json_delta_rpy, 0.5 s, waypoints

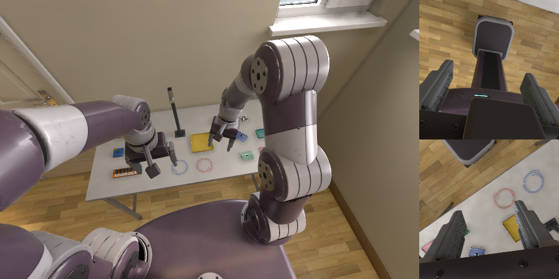R 366 -151 1197, -8 17 -98, 46 88 12, 66. L 276 76 1312, 0 0 -100, 0 -100 0, 94. Camera 10 -18 1794, 54 -14 -83, -25 -97 0

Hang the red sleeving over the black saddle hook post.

{"right": {"position": {"x": 41.2, "y": -0.2, "z": -80.0}, "rotation": {"roll": 5.8, "pitch": 5.1, "yaw": -19.6}, "grip": 0.61}, "left": {"position": {"x": -0.1, "y": -0.1, "z": -0.4}}}
